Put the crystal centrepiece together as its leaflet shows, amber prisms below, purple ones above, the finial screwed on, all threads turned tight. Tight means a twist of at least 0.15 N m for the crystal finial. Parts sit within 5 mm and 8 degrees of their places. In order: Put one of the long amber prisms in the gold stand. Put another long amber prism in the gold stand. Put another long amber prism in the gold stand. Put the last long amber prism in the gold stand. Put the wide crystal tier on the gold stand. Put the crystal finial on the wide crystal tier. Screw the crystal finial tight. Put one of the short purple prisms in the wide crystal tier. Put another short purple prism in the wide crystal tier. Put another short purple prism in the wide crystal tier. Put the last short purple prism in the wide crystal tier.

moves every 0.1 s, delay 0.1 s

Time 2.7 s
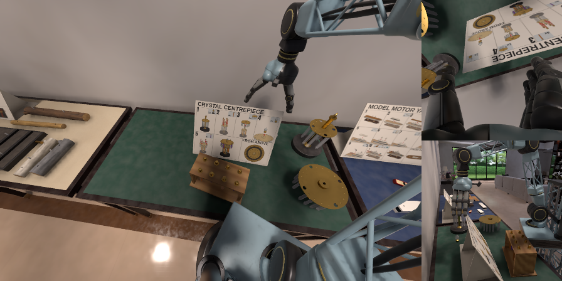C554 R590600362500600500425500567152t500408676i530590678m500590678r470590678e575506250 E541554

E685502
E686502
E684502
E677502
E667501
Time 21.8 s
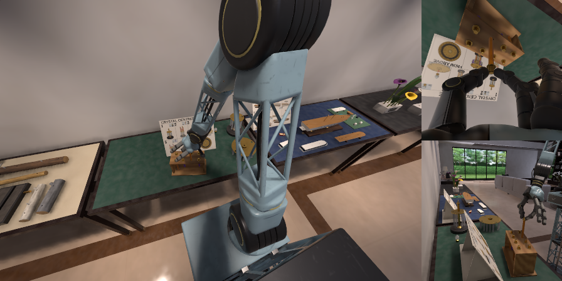C548 R467670388470588536419496442009t500482675i530599674m500514678r470599674e524510314 E478548

R501487502
R502489503
R503489504
R503489504
R503489504500501501500
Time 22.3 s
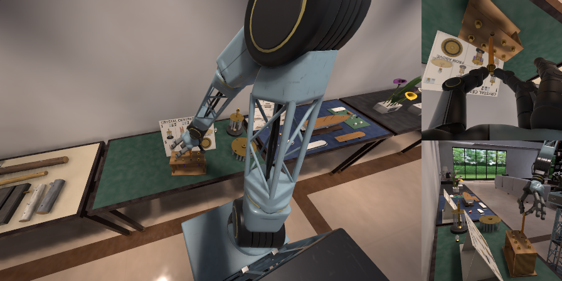C548 R468664389470588536419496442009t500482675i530595675m500514678r470595675e532509313 E478548

R503489504i500499501r500499501e508498493
R502489504e506498492
R509488513500502500500e510499496
R520487527500504500500
R528487538500506500500
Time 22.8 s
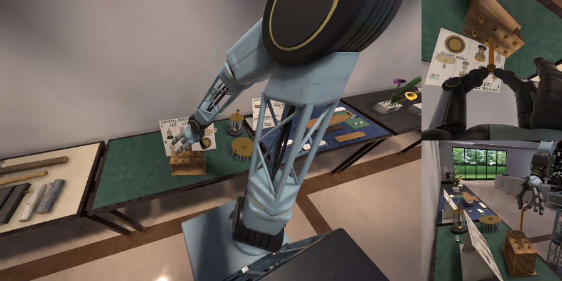C548 R472657394471588537417496445009t500482675i530595676m500514678r470595676e540508311 E478548

R531490542500506500500
R531492543500506500500
R532493543500507500500
R533492544501507500500
R532492543501507500500
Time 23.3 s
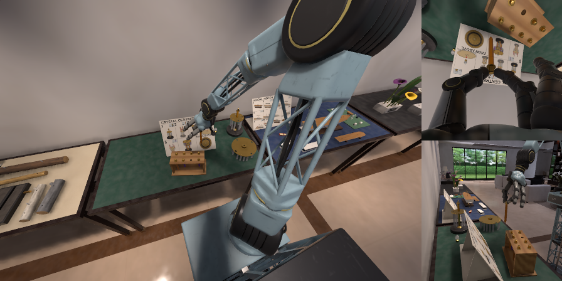C548 R488652416475588539411495454009t500482675i530594676m500514678r470594676e549511318 E478548

R532492543501507500500
R532492543500507499500
R533493543500507499500
R532492543501507500500
R532492543501508500500
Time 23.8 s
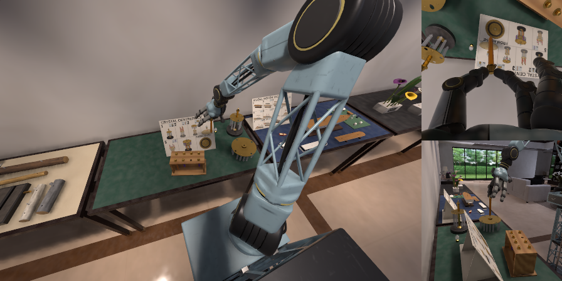C548 R506648439480589542406495466009t500482675i530594676m500514678r470594676e557516328 E478548

R532492543501508500500
R531493543501507499500
R532493543501507499500
R532492543500507500500
R532492543500507500500
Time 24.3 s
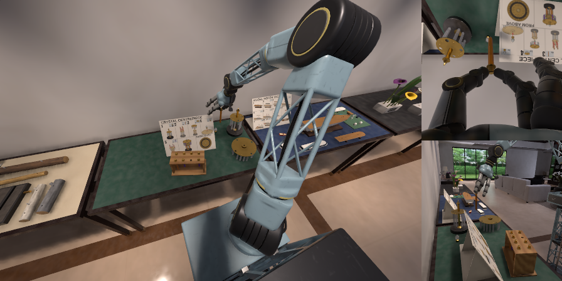C548 R523644462486588544403495478009t500482675i530594676m500514678r470594676e562523339 E478548

R532492543501507500500
R532493543501507499500
R532492542501507499500
R532493543501507500500
R531493543501507500500
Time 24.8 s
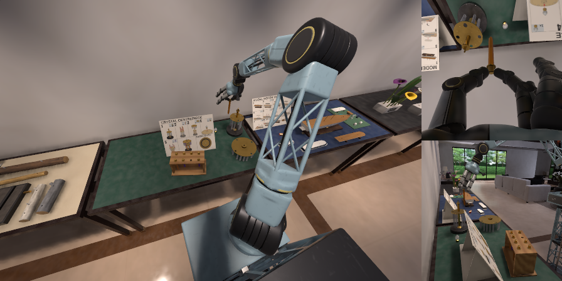C548 R540640485492589545401495491009t500482675i530594676m500514678r470594676e567533351 E478548

R532496543501507499500
R529504539501506499500
R524519532501505500500
R516527522501504500500
R508526510
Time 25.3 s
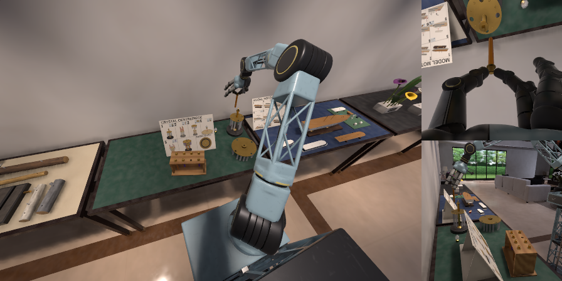C548 R555644505496589546400495501009t500482675i530594676m500514678r470594676e569547365 E478548

R501519502
R499512499
R500507500t500504499i500503499m500496499r500503499
R500503500t500503499i500508497m500498500r500508497
Ri500510495r500510495
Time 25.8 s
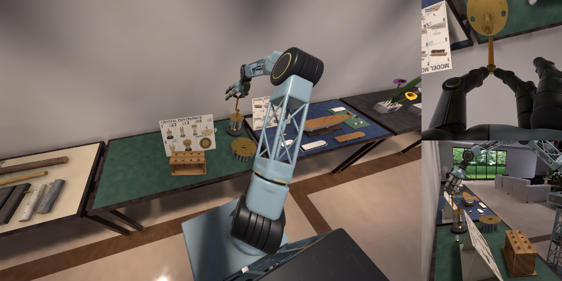C548 R557652507497588546400496502009t500482676i530596676m500514678r470596676e569549367 E478548

Ri500510495m500496499r500510495
Ri500507495r500507495
hold
Ri500503498r500503498
hold
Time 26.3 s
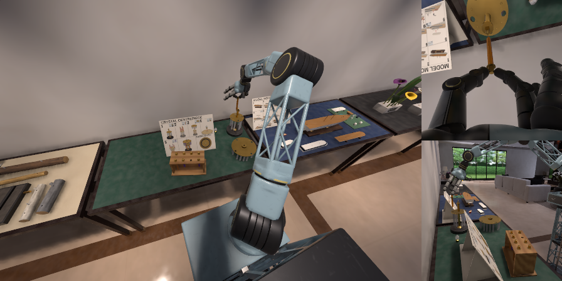C548 R556652507497588547400496502010t500482676i530607669m500515678r470607669e569549367 E478548

hold
R500508500500500502500
R501516501501500504500
R502522501501500504500
R501522501500500503500
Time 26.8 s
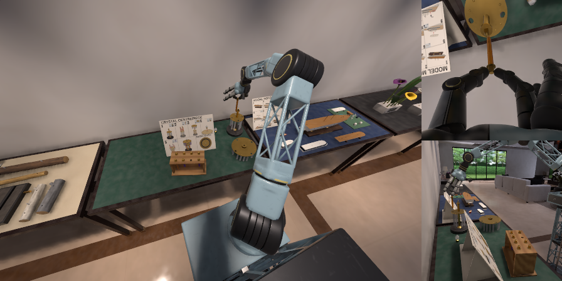C548 R557656507494588547400492502009t500482676i530610668m500515678r470610668e572552368 E478548

R499525500500500502500m500494498
R499528500t500504499i500498501r500498501
R500534499i500496502m500493497r500496502
R500537500t500505498i500494503m500492497r500494503
R500539500t500503499m500495498
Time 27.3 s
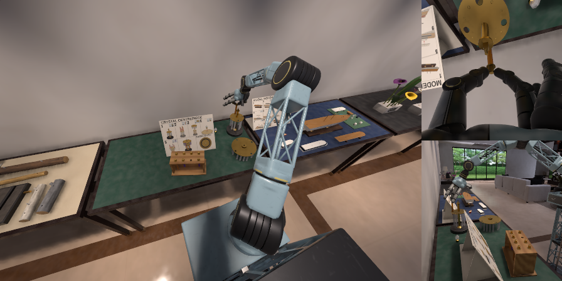C548 R556670507492588547401490502009t500482676i530608670m500514678r470608670e573557372 E478548

R500538499i500501500m500496499r500501500
R500532499i500503498r500503498
R500525499i500503499m500494498r500503499
R500517500t500504498i500499500m500493497r500499500
R500510500t500503499i500499500m500495498r500499500
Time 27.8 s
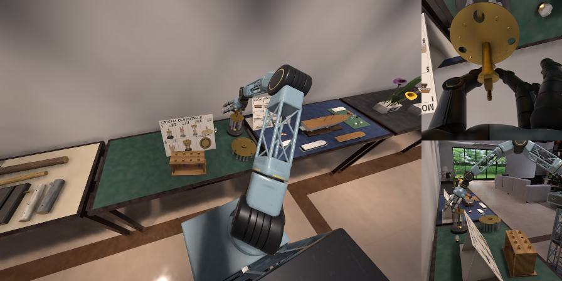C548 R557689507492588547401490502009t500482676i530607670m500515679r470607670e573567378 E478548

R500504500i500501499r500501499
Ri500504498r500504498
hold
hold
hold
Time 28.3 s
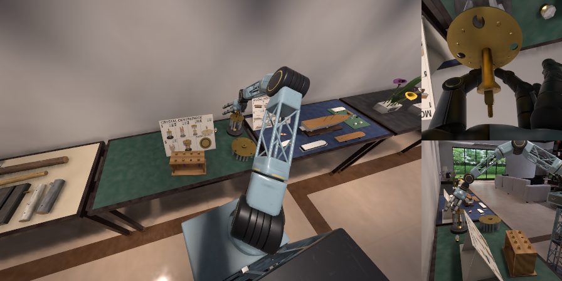C548 R557691508492588547401490502009t500482676i530609669m500514678r470609669e573567379 E478548

Rt500501499m500498499
Rt500501500m500499500
R500499499501500500500t500499500m500501500
R500498499t500499500
R500492500t500498500m500501500
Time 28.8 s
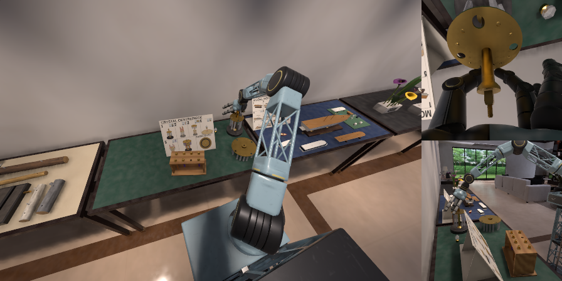C548 R557691507492587548401490502011t500481676i530610668m500516679r470610668e573567378 E478548

R500483501t500498500m500501500
R500470500t500495500i500504497m500506500r500504497
R498459498t500492500i500509493m500509499r500509493
R493453494499499500500i500512491m500508499r500512491
R488452488499498500500i500510492r500510492
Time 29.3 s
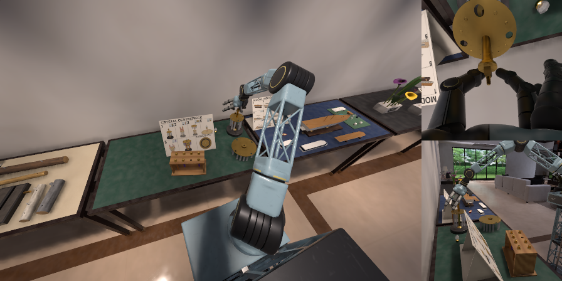C548 R556677507492587548401490502023t500476676i530615665m500522678r470615665e573558373 E478548

R480458479499496500500i500507495r500507495
R473468471500495499500i500504497r500504497
R467481466500494499500
R463493463499493500500
R463502462499493500500
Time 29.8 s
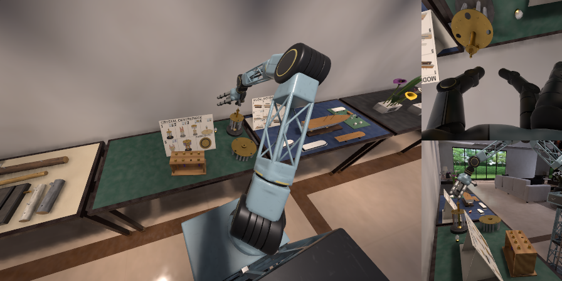C548 R545660495490587548401491495030t500472676i530625657m500525678r470625657e569544363 E478548

R464506462499493500500
R462507461499493500500
R463508461500493500500
R463509462500493500500
R463508462499493499500
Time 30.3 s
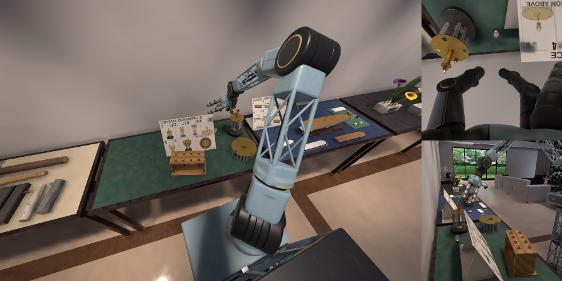C548 R523663473484587546402492481030t500472676i530624657m500525678r470624657e561532353 E478548

R463508462499493499500
R463508462500493500500
R464508461500493500500
R463508461499493500500
R463508462499494500500
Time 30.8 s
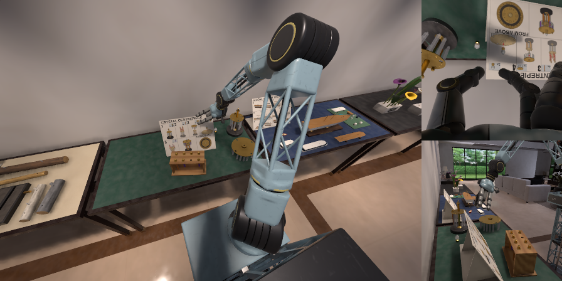C548 R503668452479587544405493469030t500472676i530624657m500525678r470624657e551526346 E478548

R464508463500494499500
R463508462500493499500
R463508461499493499500
R464508462499493500500
R464508462500493500500
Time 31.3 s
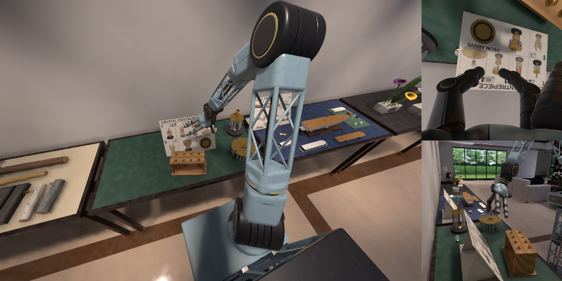C548 R483672432475588541409494458030t500472676i530624657m500525678r470624657e537521341 E478548

R465508463500494499500
R465507464500494499500
R467506467500494500500
R470507468500494500500
R470507467500494499500
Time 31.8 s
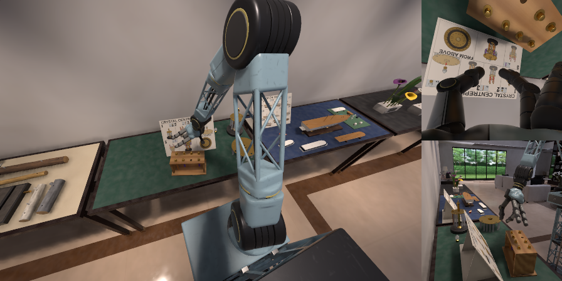C548 R467675415471588539414495449030t500472676i530624657m500525678r470624657e523519335 E478548

R467507466500494499500
R466507465500494499500e475500490
R466509464500494500500e477501492
R464514461499493500500
R468523467500494499500
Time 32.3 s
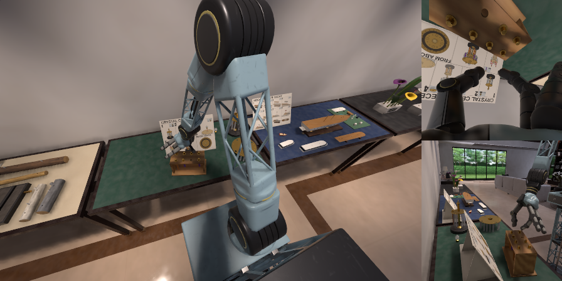C548 R447680395467588535421495439030t500472676i530624657m500525678r470624657e504519328 E478548

R478529478500496499500
R490529489500498500500
R497522496
R500515499
R500508500
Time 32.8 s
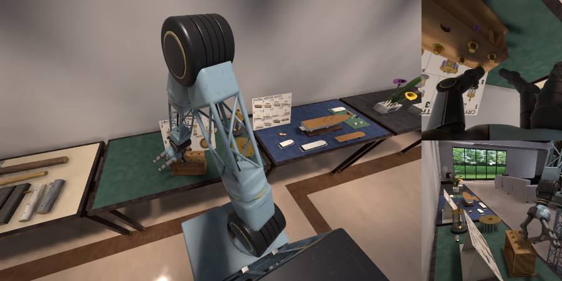C548 R440692387467588534424496435030t500472676i530624657m500525678r470624657e493525332 E478548

R500504500
hold
hold
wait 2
R501503500t500502500m500498500
R501508499t500505500m500496500
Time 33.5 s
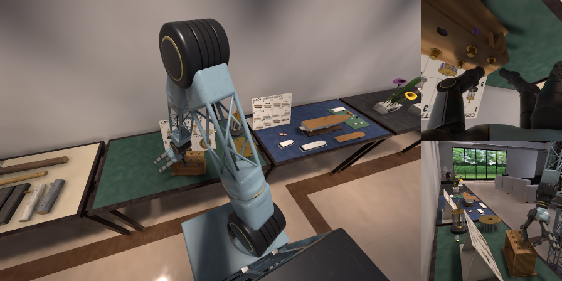C548 R439695387467588534424496435030t500472676i530624657m500525678r470624657e491526333 E478548

R501511499
R501510500t500505500m500496500
R501507500t500505500m500496500
R500504500t500505500m500496500
Rt500505500m500496500
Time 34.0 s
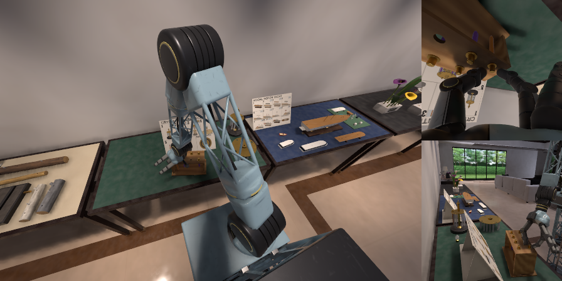C548 R440699387467588534424496435018t500479676i530624657m500520678r470624657e488529336 E478548

Rt500505500m500496500
Rt500504500m500496500
Rt500501500m500496500
Rt500502499m500496498
Rt500505498i500496504m500492497r500496504
Ri500491508r500491508
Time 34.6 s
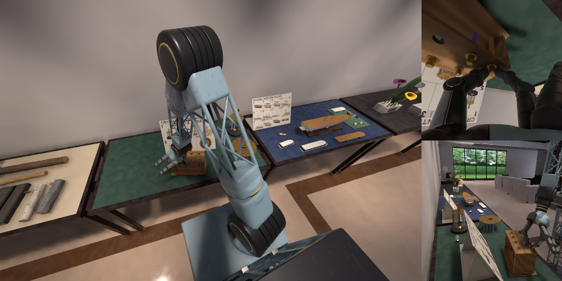C548 R440700387467588534424496435010t500483676i530624657m500516678r470624657e488529336 E478548

Rt500506498m500492497
Ri500492506r500492506
Ri500492506r500492506
R500499500i500492506r500492506
R500492500i500492505r500492505
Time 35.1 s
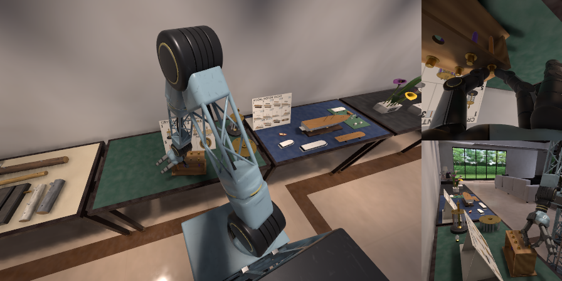C548 R440700387467588534424496435009t500484676i530612667m500515678r470612667e488529336 E478548

R500483500i500496502r500496502
R501471500
R501463500i500496502r500496502
R500457500i500493504r500493504
R500456500
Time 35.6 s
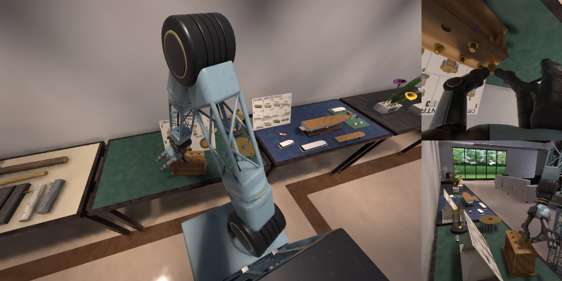C548 R440686387466588534424496435009t500484676i530605672m500515678r470605672e498520326 E478548

R500455500
R501455501
R502455503
R504455505499502500500
R510457509499504500500e524488472
